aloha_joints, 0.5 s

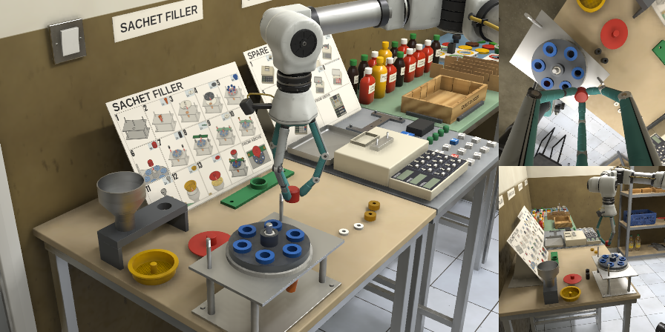R joints 107 67 -108 99 -85 86 -41, 485 -344 202, 0 0 -100, -32 -95 0, 21, tips 0 -17 199, 13 8 199, -16 9 199. Torso joints 429. Base. Camera 371 715 776, 16 -88 -44, -98 -18 -1
[1.863, 1.178, -1.887, 1.732, -1.483, 1.505, -0.715, 0.12, 0.000, -0.017, 0.199, 0.013, 0.008, 0.199, -0.016, 0.009, 0.199, 0.429, 0.000, 0.000, 0.000]

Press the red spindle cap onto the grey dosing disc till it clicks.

[1.821, 1.002, -1.871, 1.675, -1.458, 1.464, -0.602, 0.04, 0.000, -0.001, 0.194, -0.006, -0.007, 0.190, 0.003, -0.004, 0.191, 0.429, 0.000, 0.000, 0.000]
